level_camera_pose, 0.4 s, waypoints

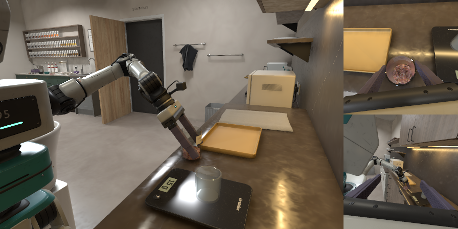R -376 4 375, 73 7 68, 68 1 -73, 128. L 75 302 642, 57 81 -14, -25 0 -97, 93. Camera 339, -1 28 96, 100 2 0
R406501344573507568568501427128 L519575410557581486475500403093

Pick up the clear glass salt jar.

L519576410557581485475500403083
